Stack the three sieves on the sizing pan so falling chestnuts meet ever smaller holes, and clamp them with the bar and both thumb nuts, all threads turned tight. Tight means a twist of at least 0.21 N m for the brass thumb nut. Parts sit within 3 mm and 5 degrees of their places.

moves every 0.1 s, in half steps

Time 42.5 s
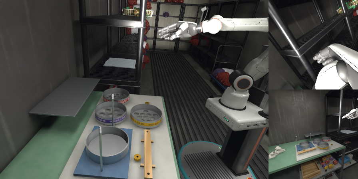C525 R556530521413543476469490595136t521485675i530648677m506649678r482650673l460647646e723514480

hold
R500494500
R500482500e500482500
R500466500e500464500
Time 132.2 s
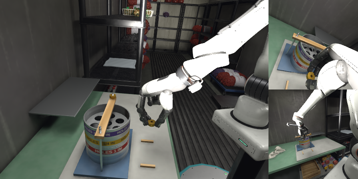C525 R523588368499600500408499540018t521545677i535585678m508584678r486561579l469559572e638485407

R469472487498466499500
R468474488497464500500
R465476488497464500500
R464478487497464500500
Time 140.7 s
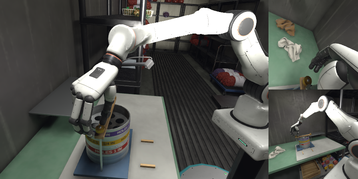C525 R479582348494600492443490418049t516529677i534599678m509600678r486557593l470555585e596507405

R524504460t505495501
R501500456t505500500
R476498463t503503500
R459498480t502507500
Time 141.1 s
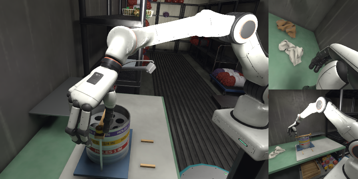C525 R477583340495600493443491418055t526524678i534599678m509600678r486557593l470555585e595509402

R455498503t498509499
R461498530t493510499
R479498551t490506499
R504496559t490499500
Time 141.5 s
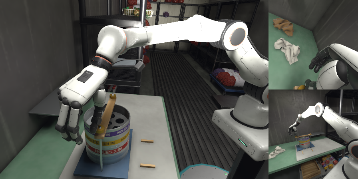C525 R471583344495600493443491418033t524545675i534599678m509600678r486557593l470555585e590515402

R527498548t492492501
R543496530t496487502
R547500501t501487502
R542502479t505490502
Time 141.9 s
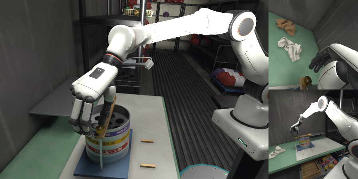C525 R478582348493600493443490418047t513531676i534599678m509600678r486557593l470555585e596507405

R524504460t507494501
R503502454t508500501
R478502462t506505500
R460500479t503509499
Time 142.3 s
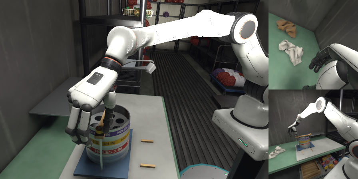C525 R477583340495600493443491418053t526525678i534599678m509600678r486557593l470555585e595509402

R454500505t499510499
R462498531t495508499
R482496551t493503499
R505498555t493498500
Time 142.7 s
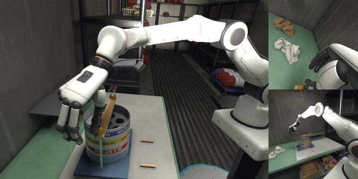C525 R471583344495600493443491418032t525546674i534599678m509600678r486557593l470555585e589515402

R527498548t493491501
R545496531t496486503
R548500502t501485503
R541504477t504488502
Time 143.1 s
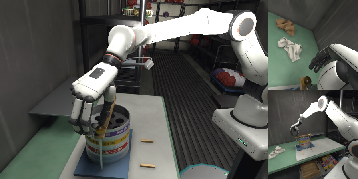C525 R478582348493599493443490418046t514532676i534599678m509600678r486557593l470555585e596507405

R524506460t506492502
R503506454t508498501
R478502462t506504500
R460498479t502507500
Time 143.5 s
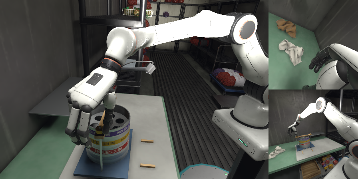C525 R477583339495600493443492418054t526524678i534599678m509600678r486557593l470555585e595509402

R456498504t498509499
R462498531t494508499
R482496551t491503499
R504498556t492498500
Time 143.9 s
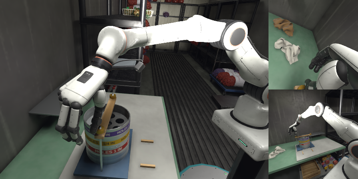C525 R471583344495600493443491418033t524545674i534599678m509600678r486557593l470555585e590515402

R528498551t492491501
R542496540t497485502
R534498522t502486502
R515502507t503490502
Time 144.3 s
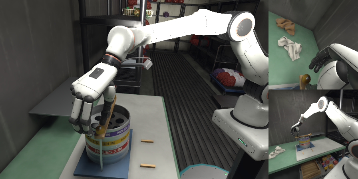C525 R477583351494600492443490418047t518531676i534599678m509600678r486557593l470555585e595508406

R503500503t503500501
Rt503503500
Rt502504499
hold
Rt500501500
R502496501
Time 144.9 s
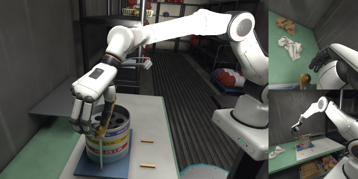C525 R477583351494600493443491418045t521533676i534599678m509600678r486557593l470555585e595508406

hold
hold
hold
R509500502501470498500t500501500m500499500
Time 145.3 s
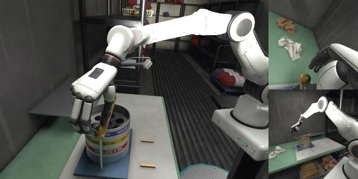C525 R477583351494600493446491417045t521533677i534599678m509600678r486557593l470555585e595508406

R513502503504444498500t500503500i500498500m500497500
R512508505505440497500i500499500m500499500
R513508503508448497500t501508498i500497499m500497499r500500497l501501497
R512508505510456495500t500504500i500496500m500496500r499500500l501500500
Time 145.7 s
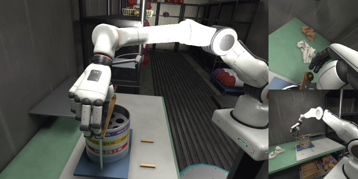C525 R480585351497600497485497401036t522539676i534597677m509597677r486558592l470556583e584521405

R509504502507474495500t500503500m500496500l500500501
Rt499501501m500496501r500500502
Rt500503500i500496500m500496500
Rt500503500i500496500m500495500
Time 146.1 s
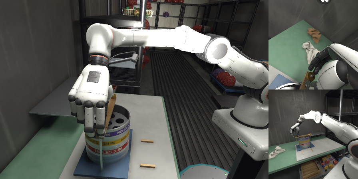C525 R480585352499600499492499400029t522542676i534592678m509591678r486557594l469555585e580528404

Rt500504500i500496500m500495500
Ri500496500m500495500
Rt499500500i500496500m500495500
Rt500498500i500496500m500499500
Rt500502499i499500500m500499499
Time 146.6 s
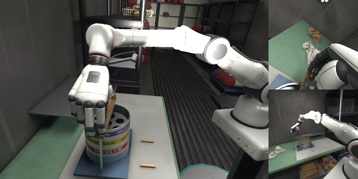C525 R480585351499600499492499400024t521542677i534587678m509587678r486557594l470555585e580529404

Rt501514496i499495498m499493497r500500498l501500498
Rt502525493i498490496m499488495r500500496l501501496
R502496501500504500500t502521494i499490497m499489496r500500496
R502496501500522500500r500500496l501501496
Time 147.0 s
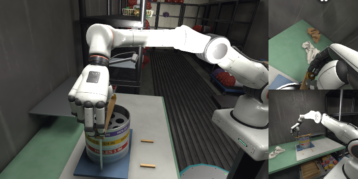C525 R480585352500600499489499401019t522546676i534587677m509585678r486557590l470556581e580528404

R504496501499538502500r500500496l501501496
R504496501499546502500r500500496
R504496501499548502500t502524492i498489496m500488495r500501496l500501497
R503496500500554503500t503527491i498487496m500487494r499501496l500501497
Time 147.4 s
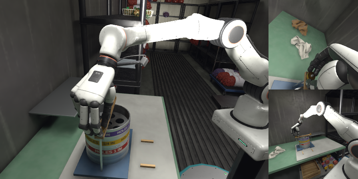C525 R480585352500600499455499411018t521546676i534586677m509585678r486558584l470558577e590514405

R503496500502562501500t503528490i498487495m500486493r499501496l500501497
R504496501502562501500r499501496l500501497
R503496500500558503500l500501497
R504496498502552504500
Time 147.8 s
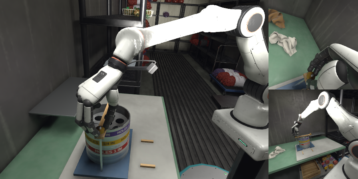C525 R480585352500600498420499440018t521546676i534586677m509586677r486559580l469559573e601503404

R504496501503548503500i497487496r500502499
R503496500502548501500
R503496500502548501500
R503496500502548501500
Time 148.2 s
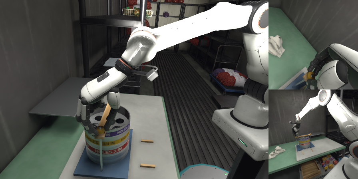C525 R480585351499600498404499472018t520547676i534586677m509586678r486560580l469559572e606500401

R503496500504550501500
R503496500503552500500
R503496500503558500500
R503496500503564500500t507527490
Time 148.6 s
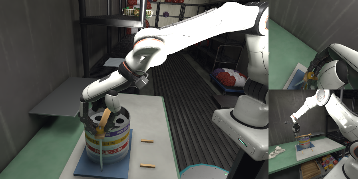C525 R481585351499600498401499513018t518547675i534586677m510587678r486560580l469559572e607500396

R503496500504570501500
R502496501504574501500
R502496501503576500500
R502496501501570498500
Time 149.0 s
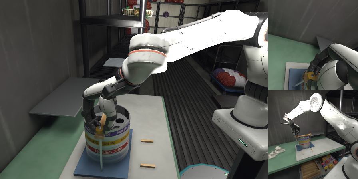C525 R480585351498600499422499562018t517547675i534586677m510587678r486560580l469559572e602508387

R502496501503558497500t510528491m498483493
R502496501503552497500
R502496501501546498500t513528491
R504496501501526498500
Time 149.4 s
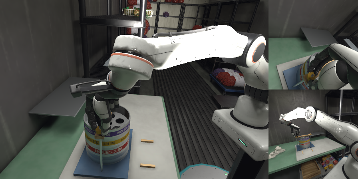C525 R480585351498600500448499585018t514546676i534584677m509587678r486560580l469559572e592523379

Rt516529490
hold
hold
R502496501500502500500t509518495i498492497m500491496
Rt501503500i499498500m500499500
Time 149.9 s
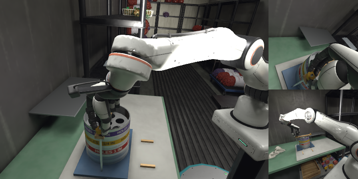C525 R481585351499600500449499586018t516546676i535586677m508586678r486560580l469559572e591525379

Rt499499500i500501500m500502500
Rt500499500i500501500m500502500
Rt501498500i500502500m500502500
Rt501498500i500502500m500502500
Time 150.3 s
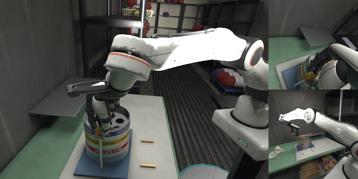C525 R480585351499600500449499586024t515544676i535588678m508589678r486560580l469559572e591526378

Rt503493500i500507500m500507500r500499502l501498503
Rt504494500i499507500m500508499r500499505l500498505
Rt504496500i499504500m501505499r500496507l501496506
Rt503499500r500498509l501498507
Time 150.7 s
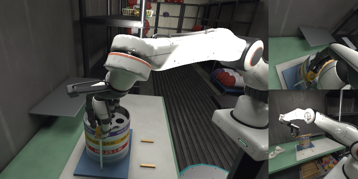C525 R480585351499600500449499586036t519538676i534595678m509596677r486557586l469556578e591526378

R502498504500492500500m500499500l501500505
R502498504500472500500r500501505l500501504
R503496503499456502500t501500501r500500503l500500503
R503494503499450502500
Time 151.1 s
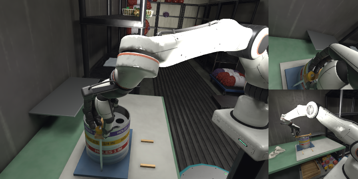C525 R481585351499600501430499572036t521538677i534595678m509595677r486557593l469556584e596517382

R503496503499440502500r500500501
R502496504497430500500r500500501l501500501
R503496505497426500500
R502494504497428503500i500501500
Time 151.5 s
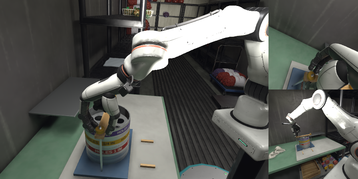C525 R481586351500600501404499528036t521538677i534595678m509595677r486557594l470555585e604505391

R503496503496432502500
R503496505496436502500
R500496506496444502500
R500496506496450502500
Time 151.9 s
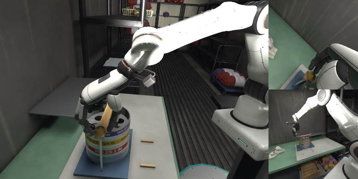C525 R481585351499600501402499482036t521538677i534595678m509595677r486557594l470555585e607500398

R502494504497452500500
R502496504497452500500
R500496503497452500500
R499496504496452499500
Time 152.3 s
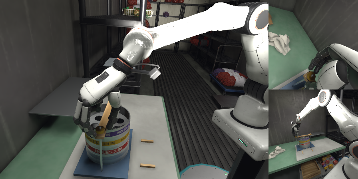C525 R481585351498600501415499448036t521538677i534595678m509595677r486557594l470555585e605501402

R499496504496452499500
R500498503496448499500
R500498503497440500500
R500498503497436500500
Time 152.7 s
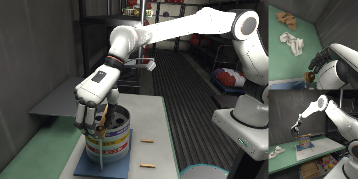C525 R480585352498600501444499417036t521538677i534596678m509595677r486557594l470555585e597506404

R500498503497442497500
R500498503497450497500
R500498503497454497500
R502498501498456499500
